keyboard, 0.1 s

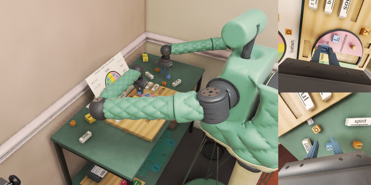R 199 1150 1696, 0 100 -1, -72 0 69, 40. L 4 1138 1447, 9 98 17, 87 0 -49, 24. Base. Camera 1236, 0 62 78, 100 0 0

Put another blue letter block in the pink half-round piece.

R> d11 f3 w15 L> f8 x24
